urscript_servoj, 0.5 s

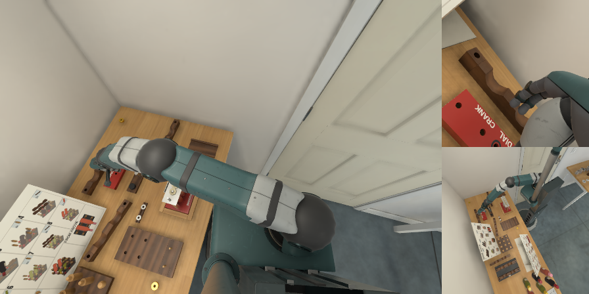R joints -72 77 57 8 -13, 278 697 87, 14 -2 -99, 13 99 -1, 67, tips 15 6 125, 24 88 126, 6 88 125. Torso joints 798. Base. Head 4 64. Camera 2 178 929, 44 3 -90, 6 -100 0
servoj([-1.2579, 1.3508, 1.0016, 0.1363, -0.2292])
rq_move(77)
set_thumb([0.015, 0.006, 0.125])
set_index([0.024, 0.088, 0.126])
set_middle([0.006, 0.088, 0.125])
set_torso([0.798])
set_base([0.000, 0.000, 0.0000])
set_head([0.0648, 1.1099])

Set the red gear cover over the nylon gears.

servoj([-1.2487, 1.4213, 0.9303, 0.1322, -0.2284])
rq_move(76)
set_thumb([0.016, 0.006, 0.125])
set_base([0.000, 0.000, -0.0004])
